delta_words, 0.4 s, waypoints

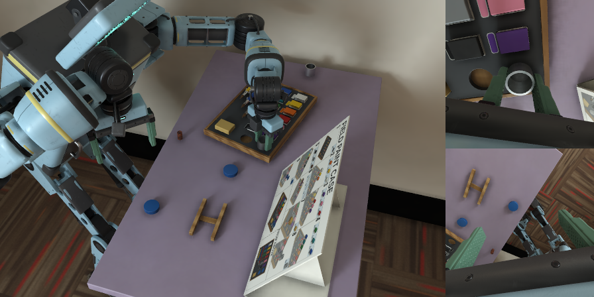R -218 735 723, 0 100 0, -90 0 -44, 110. L 116 1023 1030, 0 100 1, 57 0 -82, 37. Base. Camera 1060, -1 71 70, 100 1 0

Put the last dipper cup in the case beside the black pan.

R right 0 L down 2 open 15 B500500500
